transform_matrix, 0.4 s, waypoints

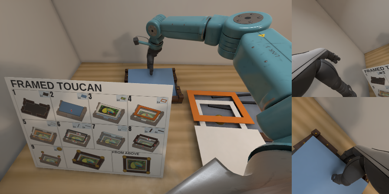R 627 -304 66, -39 20 -90, 81 -39 -44, 33, tips 15 24 124, 24 71 126, 6 72 125. L 387 190 483, 31 1 -95, -95 0 -31, 96, tips 15 12 123, 21 -106 124, 4 -106 125. Base. Head -28 49. Camera 180 -36 459, 58 -31 -75, -47 -88 0
right matrix: 0.442 0.808 -0.389 0.627 0.897 -0.395 0.200 -0.304 0.009 -0.437 -0.899 0.066; gripper: 0.033; thumb: 0.015 0.024 0.124; index: 0.024 0.071 0.126; middle: 0.006 0.072 0.125
left matrix: -0.002 -0.952 0.307 0.387 -1.000 0.004 0.005 0.190 -0.006 -0.307 -0.952 0.483; gripper: 0.096; thumb: 0.015 0.012 0.123; index: 0.021 -0.106 0.124; middle: 0.004 -0.106 0.125
base: 0.000 0.000 0.000
head: -0.487 0.855

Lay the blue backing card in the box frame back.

right matrix: 0.443 0.793 -0.418 0.633 0.897 -0.393 0.204 -0.307 -0.002 -0.465 -0.885 0.036; gripper: 0.032; middle: 0.006 0.071 0.125
left matrix: -0.002 -0.952 0.307 0.387 -1.000 0.004 0.004 0.190 -0.005 -0.307 -0.952 0.483
